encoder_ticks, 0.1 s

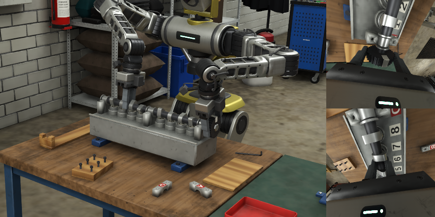R joints 115 5 -121 90 -69 62 -23, 451 13 145, 12 1 -99, -98 -13 -12, 22. L joints 90 63 -91 90 101 -104 -54, 406 355 146, -30 -5 -95, -94 -12 31, 72. Torso joints 395. Base. Camera 1742 1293 738, -72 -62 -31, -66 75 4
3362,2109,673,3075,1259,2752,1788,22,3074,2763,1013,3071,3195,870,1430,72,395,0,0,2048

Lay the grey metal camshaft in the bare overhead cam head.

3363,2113,674,3077,1268,2756,1779,0,3075,2766,1013,3077,3192,868,1435,61,394,0,0,2048
